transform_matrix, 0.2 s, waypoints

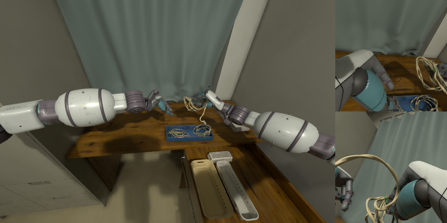R 772 -159 399, 46 76 -45, 42 26 87, 0, tips 19 49 154, 25 62 154, 9 56 79. L 726 -13 356, 6 -71 -71, -99 -12 3, 8, tips 21 -38 153, 24 -79 155, 9 -54 93. Base. Head 0 36. Camera 173 1 751, 81 0 -58, 0 -100 0
right matrix: -0.781 0.422 0.460 0.772 0.590 0.260 0.764 -0.159 0.202 0.869 -0.452 0.399; gripper: 0.000; thumb: 0.019 0.049 0.154; index: 0.025 0.062 0.154; middle: 0.009 0.056 0.079
left matrix: 0.104 -0.993 0.063 0.726 -0.699 -0.118 -0.706 -0.013 0.708 0.029 -0.706 0.356; gripper: 0.008; thumb: 0.021 -0.038 0.153; index: 0.024 -0.079 0.155; middle: 0.009 -0.054 0.093
base: 0.000 0.000 0.000
head: 0.002 0.620

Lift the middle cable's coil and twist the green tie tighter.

right matrix: -0.755 0.473 0.453 0.774 0.628 0.323 0.708 -0.163 0.189 0.820 -0.541 0.399; thumb: 0.025 0.081 0.140; index: 0.031 0.036 0.141
left matrix: -0.011 -1.000 -0.026 0.716 -0.657 0.027 -0.754 -0.006 0.754 0.009 -0.657 0.338; thumb: 0.022 -0.038 0.153
